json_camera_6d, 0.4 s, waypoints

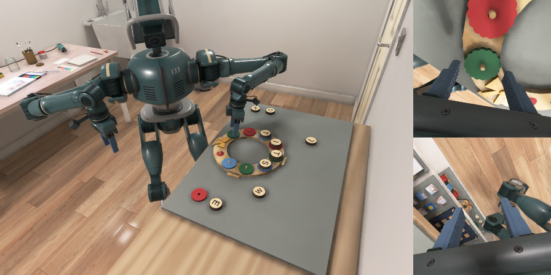R -356 30 983, 7 78 62, -71 -40 58, 54. L 121 -38 1174, -6 80 60, 6 60 -80, 64. Base. Camera 760, -7 -78 -62
{"right": {"position": [-0.356, 0.030, 0.983], "rotation": [-0.703, 0.479, -0.526, -0.708, -0.398, 0.584], "gripper": 0.054}, "left": {"position": [0.121, -0.038, 1.174], "rotation": [0.996, 0.015, 0.086, 0.059, 0.603, -0.796], "gripper": 0.064}, "base": [0.000, 0.000, 0.000]}

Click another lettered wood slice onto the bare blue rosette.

{"right": {"position": [-0.356, 0.030, 0.983], "rotation": [-0.703, 0.479, -0.526, -0.708, -0.398, 0.584], "gripper": 0.054}, "left": {"position": [0.168, -0.081, 1.188], "rotation": [0.994, 0.088, -0.063, -0.104, 0.612, -0.784], "gripper": 0.061}, "base": [0.000, 0.000, 0.000]}
